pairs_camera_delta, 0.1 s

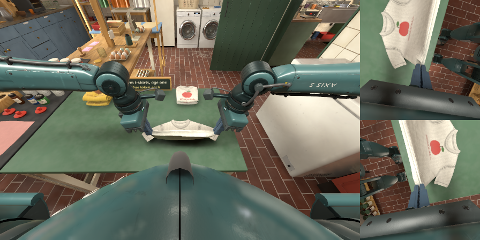R 134 37 431, -19 63 75, 1 -77 64, 2. L -112 39 429, 18 63 76, 2 77 -64, 2. Base. Head 0 50. Camera 550, 0 -64 -77

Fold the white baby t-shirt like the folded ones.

R: position x=+2 y=-24 z=-28 rotation rx=+0.0 ry=-1.9 rz=+1.6 grip=-1 | L: position x=+1 y=-24 z=-30 rotation rx=+0.0 ry=+2.3 rz=-1.9 grip=-2 | base forward=+0 left=+0 turn_left=+0.0
